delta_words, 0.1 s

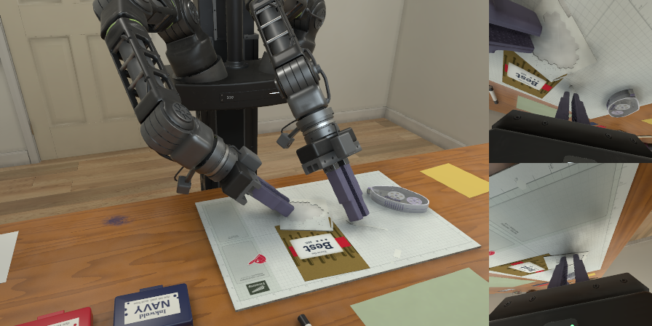R 70 389 591, 73 66 17, -22 0 98, 16. L 198 381 555, 40 79 -47, 77 0 64, 8. Camera 412, 0 45 89, 100 1 0

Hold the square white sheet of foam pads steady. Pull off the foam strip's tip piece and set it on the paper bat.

R right 0 L left 5 down 3 away 1 cw 7 open 1
